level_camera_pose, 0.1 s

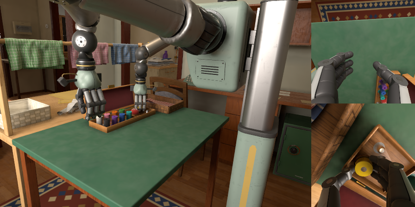R -79 358 1175, -1 100 2, 13 2 -99, 39, tips 0 -27 145, 23 23 146, 0 29 147, -23 25 146. L -223 231 682, 0 100 1, -75 -1 67, 49, tips 0 34 145, 23 -32 147, 0 -32 147, -23 -32 147. Base. Camera 389, 1 27 96, 100 -4 0
R480589544499600502513502401039t500500500i500500500m500500500r500500500 L444558420500600501425499567049t500500500i500500500m500500500r500500500 B500500500

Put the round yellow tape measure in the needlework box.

R480590544499600502513502401024t500502499i500501500m500495499r500501499 L444558421500600501425499567049
